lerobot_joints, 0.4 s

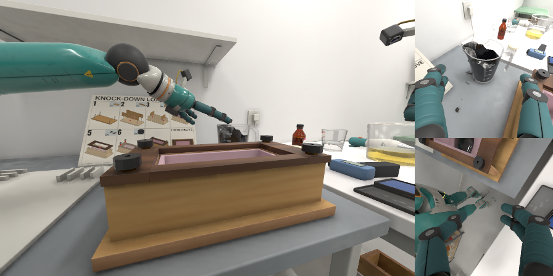R joints 98 92 -64 103 -47 91 -99, 410 -263 197, -21 44 -87, 69 -57 -45, 60, tips 0 -39 145, 12 38 146, -12 38 146. L joints 79 62 -51 111 -131 42 -51, 622 61 166, 70 -57 -44, -63 -77 -1, 126, tips 0 76 146, 12 -75 147, -12 -74 147. Torso joints 436. Base. Head 7 9. Camera 196 11 172, 98 11 -15, 12 -99 0
{"right_j1.pos": 97.9, "right_j2.pos": 91.7, "right_j3.pos": -63.9, "right_j4.pos": 103.3, "right_j5.pos": -46.9, "right_j6.pos": 90.9, "right_j7.pos": -99.2, "right_grip.pos": 47, "right_thumb_x.pos": 0.0, "right_thumb_y.pos": -39.0, "right_thumb_z.pos": 145.5, "right_index_x.pos": 11.5, "right_index_y.pos": 38.1, "right_index_z.pos": 146.2, "right_middle_x.pos": -11.5, "right_middle_y.pos": 37.7, "right_middle_z.pos": 146.0, "left_j1.pos": 79.2, "left_j2.pos": 61.9, "left_j3.pos": -51.4, "left_j4.pos": 111.4, "left_j5.pos": -131.0, "left_j6.pos": 42.2, "left_j7.pos": -51.3, "left_grip.pos": 100, "left_thumb_x.pos": 0.0, "left_thumb_y.pos": 75.7, "left_thumb_z.pos": 145.6, "left_index_x.pos": 11.5, "left_index_y.pos": -74.6, "left_index_z.pos": 146.5, "left_middle_x.pos": -11.5, "left_middle_y.pos": -74.3, "left_middle_z.pos": 146.5, "t1.pos": 436.2, "forward.pos": 0.0, "left.pos": 0.0, "turn_left.pos": 0.0, "pan.pos": 6.7, "tilt.pos": 8.6}

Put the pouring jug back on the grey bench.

{"done": true}
